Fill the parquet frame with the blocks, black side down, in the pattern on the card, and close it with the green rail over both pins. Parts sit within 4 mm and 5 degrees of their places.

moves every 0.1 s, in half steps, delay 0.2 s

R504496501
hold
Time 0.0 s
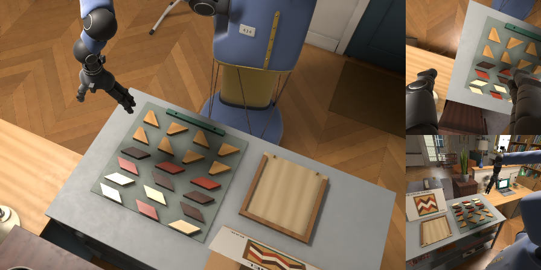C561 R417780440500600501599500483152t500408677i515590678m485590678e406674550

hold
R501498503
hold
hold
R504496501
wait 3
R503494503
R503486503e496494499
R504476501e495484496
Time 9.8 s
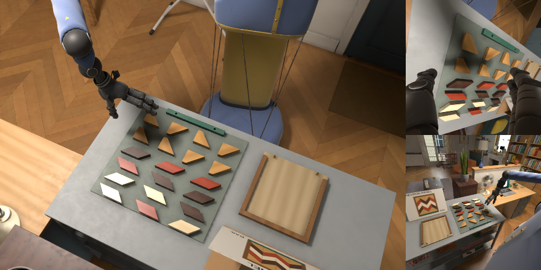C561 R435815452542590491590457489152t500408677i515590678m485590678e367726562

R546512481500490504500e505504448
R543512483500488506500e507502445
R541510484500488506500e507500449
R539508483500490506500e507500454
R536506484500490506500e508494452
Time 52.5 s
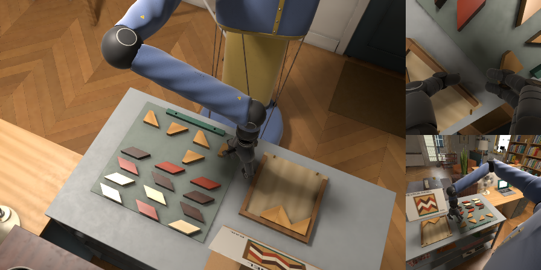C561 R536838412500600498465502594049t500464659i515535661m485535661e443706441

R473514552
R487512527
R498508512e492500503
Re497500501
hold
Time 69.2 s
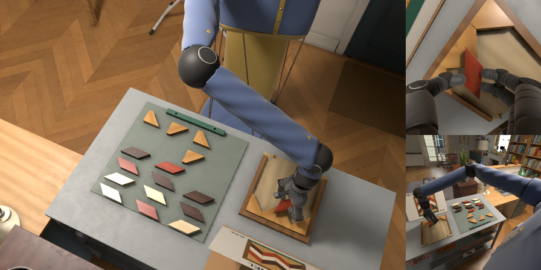C561 R583838368500600500476500597028t500474659i515524660m485524660e498709425

R540498490498490499500
R523496496498494499500
R509498499
R502500501
R501502503
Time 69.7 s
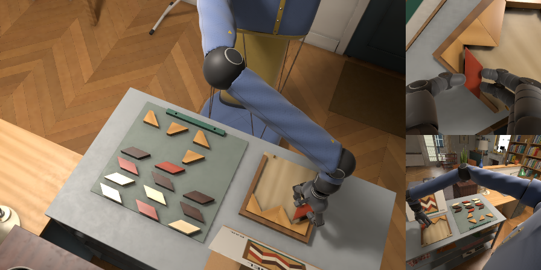C561 R596838364500600500465500594028t500474659i515524660m485524660e515710425

hold
hold
R499498502
hold
hold
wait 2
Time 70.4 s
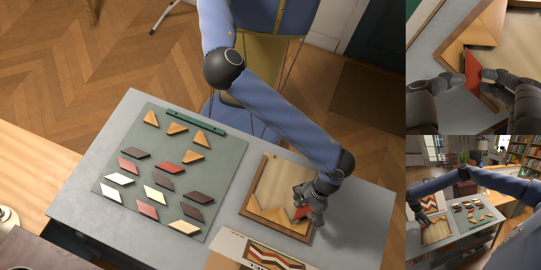C561 R596839364500600500465501594028t500474659i515524660m485524660e515710425

R502504501
R502510501
R501516498
R501518498
R501518496
R503514493
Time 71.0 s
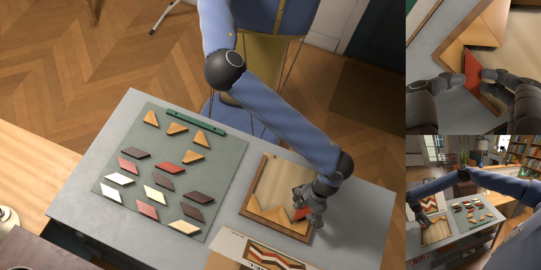C561 R595842363500600500465500594028t500474659i515524660m485524660e516712425

R502508494
R501502496
hold
R502498501
hold
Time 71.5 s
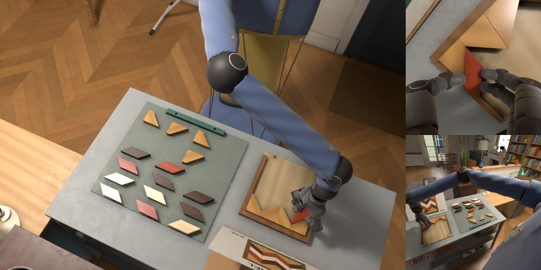C561 R595845361500600500465500594028t500474659i515524660m485525660e518715426

hold
Rt500504498i500496498m500496499
Rt500502500i500498500m500499500
Rt500499500i500501500m500501500
Rt500497500i500502500m500502500
Rt500496500i500504500m500504500
Rt500497500m500503500
Rt500499500
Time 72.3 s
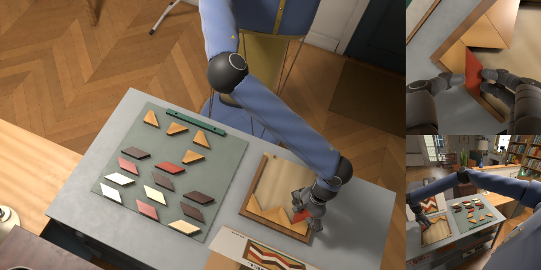C561 R596845361500600500465500594031t500472659i515525660m485526660e518715426

hold
R499494504
R494478504500502500500
R485462505
R461462511500506500500
R434474521500512500500
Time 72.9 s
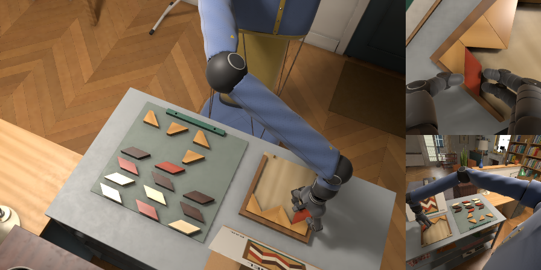C561 R595844362500600500466501594035t500470659i515528661m485528660e517714425

R404486527500516500500e400488502
R385494530500520500500e386488507
R378498532502520501500
R380498533503520499500
R379496530503522499500
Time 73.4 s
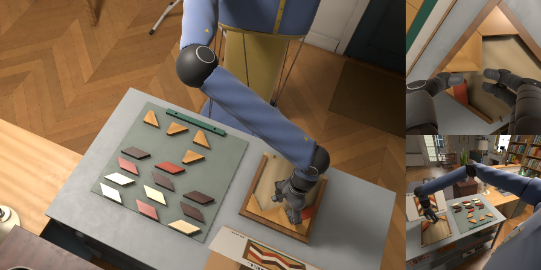C561 R574838367500600498478502597035t500470659i515528661m485528660e493708426

R378500532502520501500
R380498533502520501500e395500532
R383498531502520501500e403494535
R381498531502520501500
R382500533502520501500
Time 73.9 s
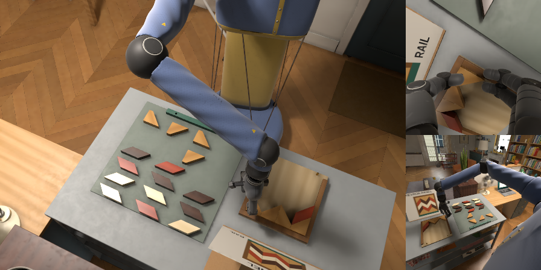C561 R540838375500600499497501600035t500470659i515528661m485528660e460707433

R381496531500522500500
R380498533502522501500e406496554
R382498533502520501500
R383496530499520502500
R383498531502520501500
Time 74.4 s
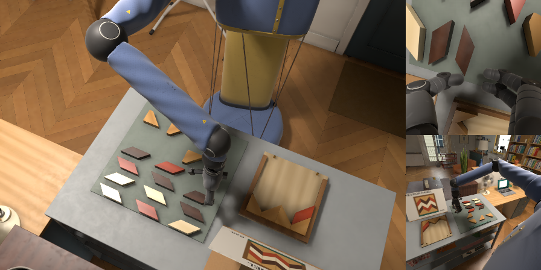C561 R506838384500600499517501598035t500470659i515528661m485528660e431705447

R383496530502520501500
R390502530500520500500e436502561
R402508526500516500500
R430510520501512503500
R459510512501508503500
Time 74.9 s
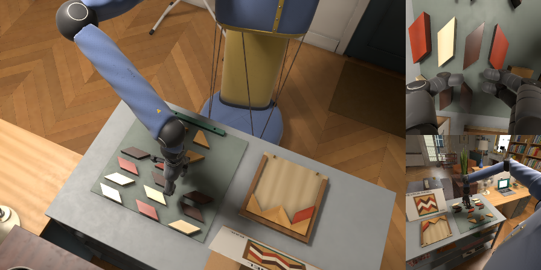C561 R473838392500600499536501593035t500470659i515528661m485528660e408705465

R484510507
hold
R502498501
hold
hold
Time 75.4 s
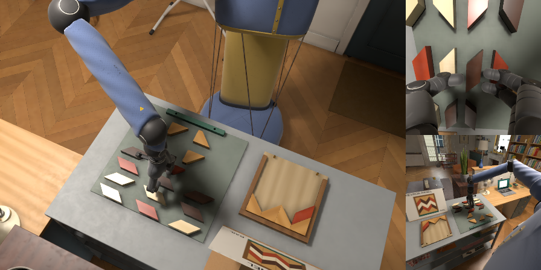C561 R462841395500600500542500591035t500470659i515528661m485528660e403707471

hold
R504510501
R504522501
R503528503
R502524501498502499500
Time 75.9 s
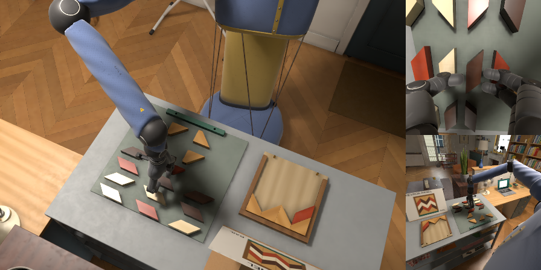C561 R462843395500600500542500591035t500470659i515528661m485528660e403707471

R502514501
hold
hold
Rt500505500i500495500m500496500
Rt500506500i500494500m500495500
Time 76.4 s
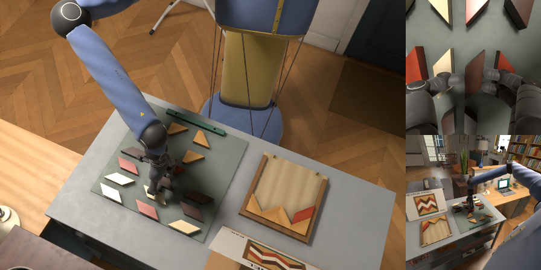C561 R462848395500600499542501591035t500470659i515528661m485528660e403711471

Rm500495500
Rt500500499i500499499m500499499
Rt500502498i500497498m500498498
hold
R503494503t500503499m500498499
R504476501
R506458500m500498500e503478499
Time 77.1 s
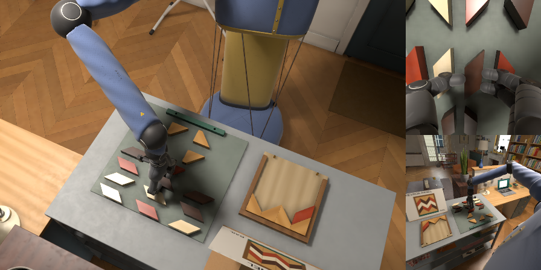C561 R462848395500600499542501591029t500473658i515525660m485525659e403711471

R520450499500504500500t500503499i500497499m500497500
R538456496500506500500t500504498
R562474490502510501500t500505498i500496499m500496499
R586490482502516501500
R609498478502520501500t500506497i500495498m500495498e563512439
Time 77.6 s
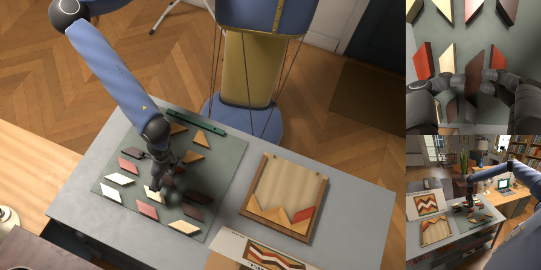C561 R466839394500600499545501590028t500473659i515524660m485525660e404706470

R623496477500522500500e573510434
R629496477500522500500e582516433
R629498477500524500500e583518436
R630498475500524500500
R629492473497524501500
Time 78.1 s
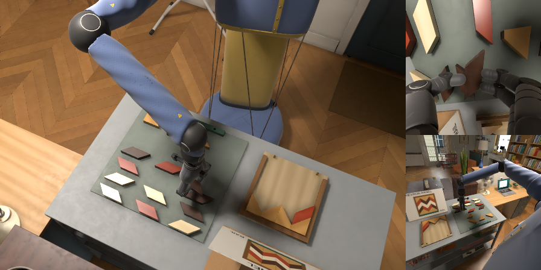C561 R496838388500600500561500579028t500474659i515524660m485525660e422708453

R630498475498524499500
R629498477500524500500e612488445
R630496475500522500500e617478447
R631494474498522499500e611506457
R630496475498524499500e609524463
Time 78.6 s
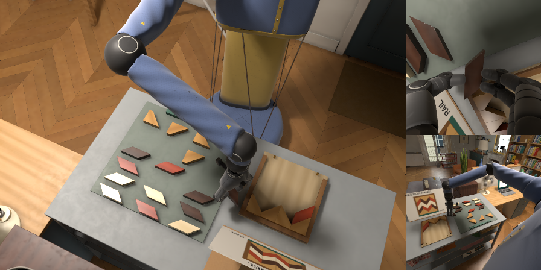C561 R531838381499600501578500563028t500474659i515524660m485525660e450711437

R627500477498524499500e614520467
R620500478498522499500
R612496477498520499500e614492478
R590498484498516499500e596488486
R566496489497512501500
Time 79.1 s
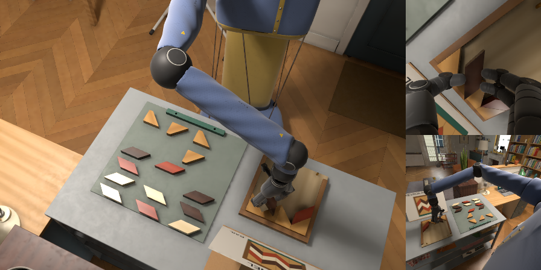C561 R566838373499600501590500544028t500474659i515524660m485525660e482713427

R538500496498508499500
R519498496
R504498500
R504500501
R501500503
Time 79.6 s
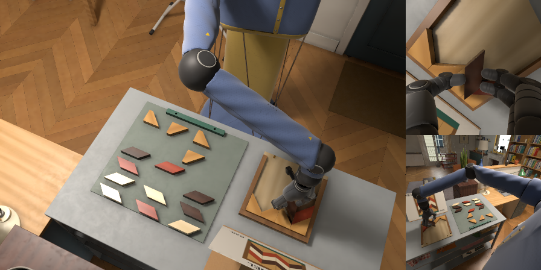C561 R582838370499600500594501535028t500474659i515524660m485525660e498712425

R501500503
hold
hold
hold
R503504499
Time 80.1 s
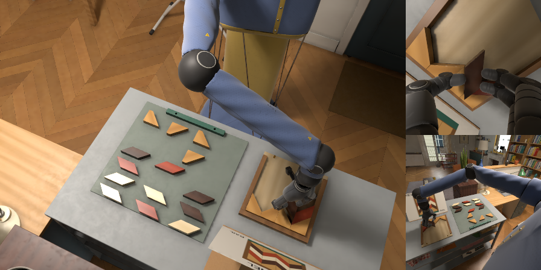C561 R582839370500600500594500535028t500474659i515524660m485525660e498713425

R503512499
R503518497
R504518495
R504516495
R502514494
R500510496
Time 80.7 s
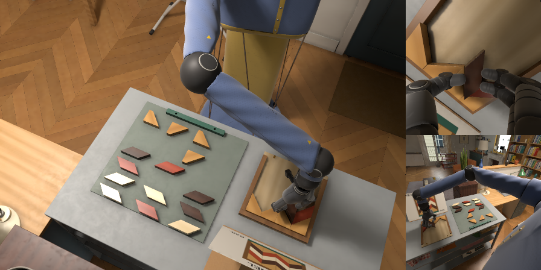C561 R582843369500600500594500535028t500474659i515524660m485525660e500716425

R501504498
hold
R502498501
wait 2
Rt500503498i500498499m500498499
Rt500500499i500499500m500499500
Rt500498500i500502500m500502500
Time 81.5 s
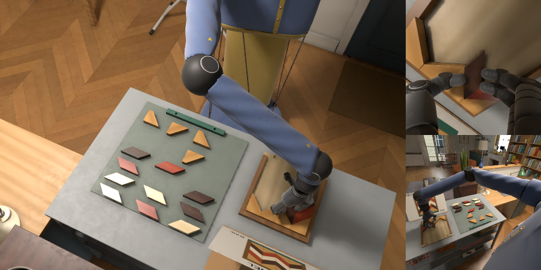C561 R582845367500600500594500535028t500473659i515524660m485524660e501717425

Rt500497500i500503500m500503500
Ri500504500m500504500
hold
hold
hold
R499486502
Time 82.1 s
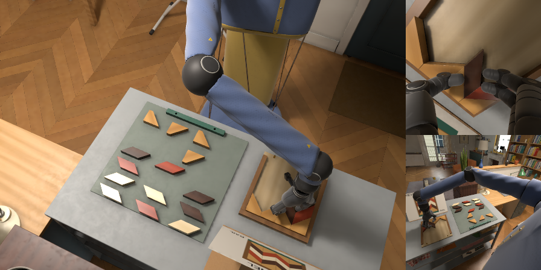C561 R582845367500600500594500535035t500470658i515528660m485528660e501717425

R492468503500498500500
R473460509500492500500
R445466515500484500500
R413478520500478500500
R388490523502470501500e404468514
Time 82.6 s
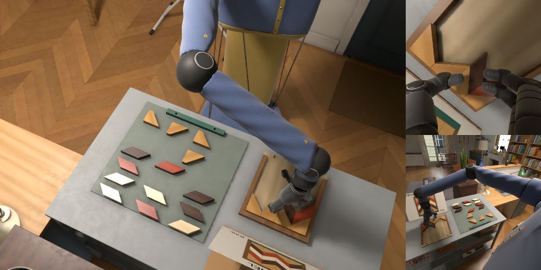C561 R578839368500600499592501539035t500470658i515528660m485528660e497714425

R376498527502466501500
R374498526502466501500
R376498527502466501500
R377498525502466501500e401476534
R376498520502466501500e411474536
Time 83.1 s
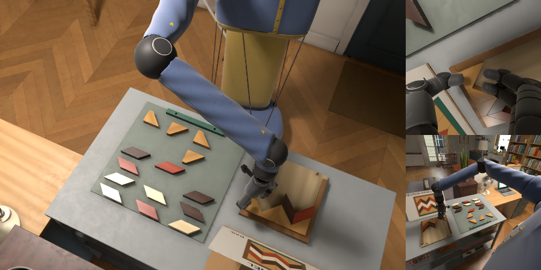C561 R545838375500600499576501564035t500470658i515528660m485528660e469705430

R376496516502466501500e414478539
R378500510502468501500e420484540
R385504502500470500500e432490536
R408508499499476502500e450496528
R442512499499484502500e475504514
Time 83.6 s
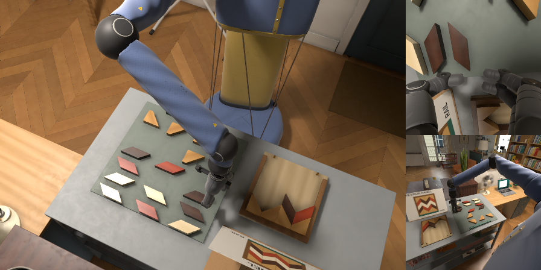C561 R511838379500600500552500586035t500470658i515528660m485528660e443698441

R470512501501490503500
R491504501
hold
hold
R501510503
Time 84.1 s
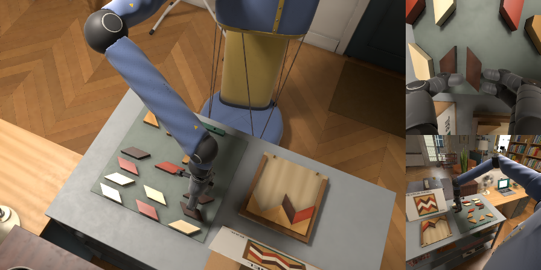C561 R498841378500600500542500591035t500470658i515528660m485528660e435697446

R499524502
R500530500
R502526501
R503514503
R501502503
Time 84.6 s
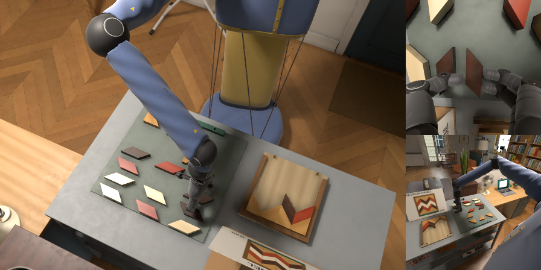C561 R498847378499600500542500591035t500470658i515528660m485528660e435700445

R501498503
hold
Rt500506500i500496500m500496500
Rt500507500i500495500m500495500
Ri500495500m500495500
Rt500500499i500499499m500499499
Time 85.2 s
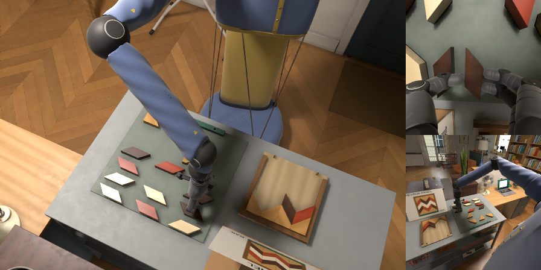C561 R498848378499600500542501591034t500471658i515528660m485528660e436702445

Rt500502498i500498498m500498498
hold
R504496501t500503499
R504478501i500498500m500498500
R506460502500498500500
R516450502500494500500
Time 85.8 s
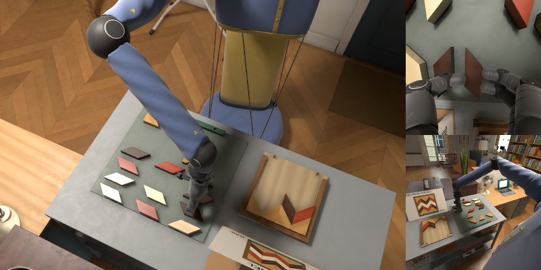C561 R498847378499600500542500591029t500474658i515525659m485525659e436702445

R532452502500492500500t500504498i500497499m500497499e515470495
R555470498500484500500
R578490498500476500500t500505498i500496499m500496499
R600498498500470500500
R615496498500466500500e584500460
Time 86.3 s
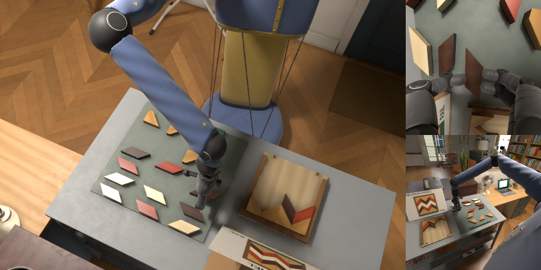C561 R507838378500600499532501595029t500474658i515525660m485525660e439695444

R623496499500462500500i500495498m500495498e596500458
R624496497500460500500t500506498e599502461
R624498497500462500500e604502465
R623500499498462499500
R613498497498464499500
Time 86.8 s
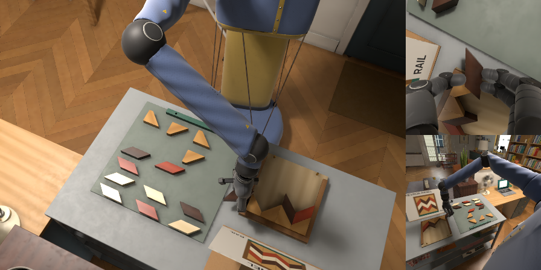C561 R539838377500600500498500600028t500474659i515525660m485525660e462694434

R601498499500470500500
R582500500500476500500
R558498499498482499500
R534498500498488499500
R516498502
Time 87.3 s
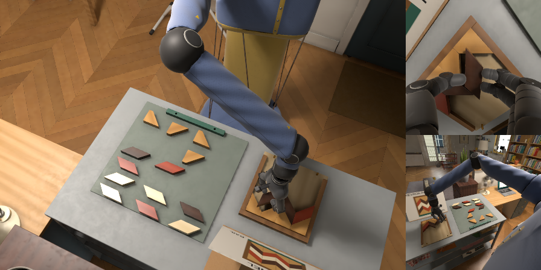C561 R566838376500600500469500595028t500474659i515525660m485525660e487695428

R507500503
R504502501
hold
hold
hold
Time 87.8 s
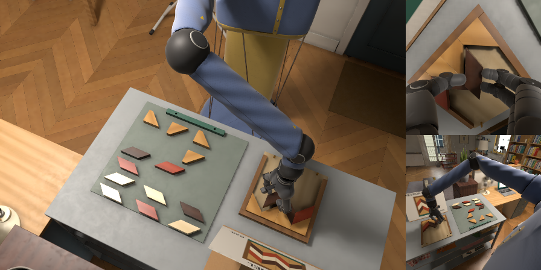C561 R569839376500600499466501594028t500474659i515525660m485525660e491695427

R504506501500498500500e511504498
R504514500
R506516496
R502518494
R500516494
R500512494
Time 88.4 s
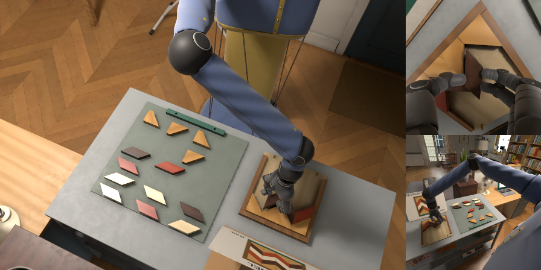C561 R570842375500600500465501594028t500474659i515525660m485525660e493696427

R501508496
R501504496
R503502499
hold
hold
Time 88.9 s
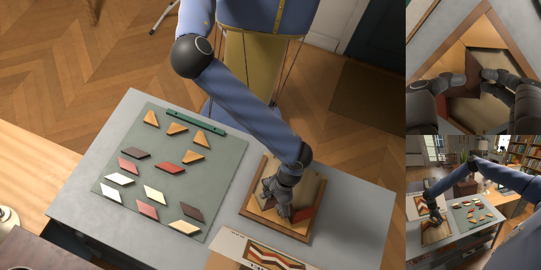C561 R569845373500600500465500594028t500474659i515525660m485525660e494699426

hold
Rt500503498i500497499m500498499
Rt500499500i500499500m500499500
Rt500498500i500502500m500502500
Rt500497500i500503500m500503500
Rt500497500
hold
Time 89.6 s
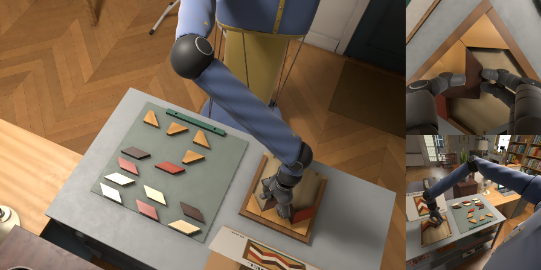C561 R569846373500600499465501594030t500474659i515526660m485526660e494699426

Rt500498500
hold
R499486502
R494468504
R477460510500504500500
R451464515500508500500
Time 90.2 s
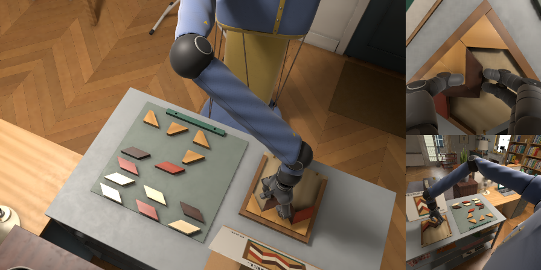C561 R569844373500600499465501594035t500470659i515528660m485528660e493699426

R423476521500512500500
R399490527500516500500e411488519
R387496531502520501500
R384496532502520501500
R384498534502518501500
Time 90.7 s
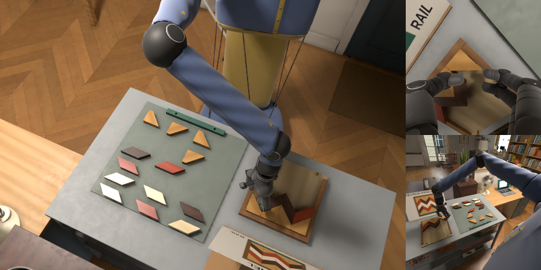C561 R549838378500600499476501597035t500470659i515528660m485528660e476692430

R384498534502518501500e404494538
R384498534500520500500
R384498532500520500500
R384498532502518501500
R384498532502518501500e415494553
